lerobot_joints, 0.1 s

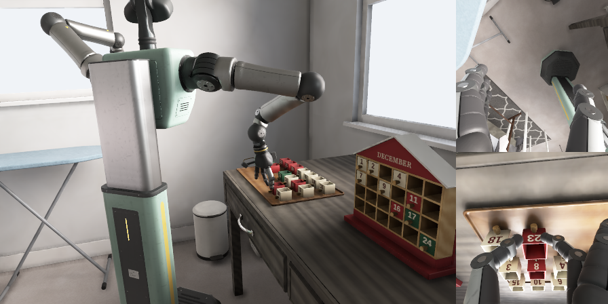R joints 52 78 -90 132 -69 -42 102, 294 -377 832, 11 -17 -98, 78 62 -2, 27, tips 0 -23 145, 23 100 132, 0 21 146, -23 103 129. L joints 8 132 0 125 -70 39 -141, 359 431 1197, 0 0 -100, 0 -100 0, 126, tips 0 76 145, 23 -74 147, 0 -74 147, -23 -74 147. Torso joints 795. Base. Camera -940 -756 1303, 88 41 -24, 40 -91 -5
{"right_j1.pos": 52.1, "right_j2.pos": 77.7, "right_j3.pos": -90.5, "right_j4.pos": 132.2, "right_j5.pos": -69.5, "right_j6.pos": -41.8, "right_j7.pos": 101.7, "right_grip.pos": 21, "right_thumb_x.pos": 0.0, "right_thumb_y.pos": -23.2, "right_thumb_z.pos": 144.6, "right_index_x.pos": 23.0, "right_index_y.pos": 99.8, "right_index_z.pos": 131.7, "right_middle_x.pos": 0.0, "right_middle_y.pos": 21.0, "right_middle_z.pos": 146.4, "right_ring_x.pos": -23.0, "right_ring_y.pos": 102.6, "right_ring_z.pos": 129.1, "left_j1.pos": 8.0, "left_j2.pos": 132.2, "left_j3.pos": 0.2, "left_j4.pos": 124.8, "left_j5.pos": -70.1, "left_j6.pos": 38.9, "left_j7.pos": -141.1, "left_grip.pos": 100, "left_thumb_x.pos": 0.0, "left_thumb_y.pos": 75.7, "left_thumb_z.pos": 144.9, "left_index_x.pos": 23.0, "left_index_y.pos": -74.0, "left_index_z.pos": 146.6, "left_middle_x.pos": 0.0, "left_middle_y.pos": -74.0, "left_middle_z.pos": 146.6, "left_ring_x.pos": -23.0, "left_ring_y.pos": -74.0, "left_ring_z.pos": 146.6, "t1.pos": 794.7, "forward.pos": 0.0, "left.pos": 0.0, "turn_left.pos": 0.0}

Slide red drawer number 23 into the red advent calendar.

{"right_j1.pos": 49.3, "right_j2.pos": 76.2, "right_j3.pos": -91.5, "right_j4.pos": 128.4, "right_j5.pos": -63.5, "right_j6.pos": -43.7, "right_j7.pos": 97.1, "right_grip.pos": 15, "right_thumb_x.pos": 0.0, "right_thumb_y.pos": -19.2, "right_thumb_z.pos": 144.6, "right_index_x.pos": 23.0, "right_index_y.pos": 102.8, "right_index_z.pos": 129.0, "right_middle_x.pos": 0.0, "right_middle_y.pos": 16.1, "right_middle_z.pos": 146.4, "right_ring_x.pos": -23.0, "right_ring_y.pos": 102.6, "right_ring_z.pos": 129.1, "left_j1.pos": 8.0, "left_j2.pos": 132.2, "left_j3.pos": 0.2, "left_j4.pos": 124.9, "left_j5.pos": -70.1, "left_j6.pos": 38.9, "left_j7.pos": -141.1, "left_grip.pos": 100, "left_thumb_x.pos": 0.0, "left_thumb_y.pos": 75.7, "left_thumb_z.pos": 144.9, "left_index_x.pos": 23.0, "left_index_y.pos": -74.0, "left_index_z.pos": 146.6, "left_middle_x.pos": 0.0, "left_middle_y.pos": -74.0, "left_middle_z.pos": 146.6, "left_ring_x.pos": -23.0, "left_ring_y.pos": -74.0, "left_ring_z.pos": 146.6, "t1.pos": 794.8, "forward.pos": -0.1, "left.pos": 0.2, "turn_left.pos": 0.0}
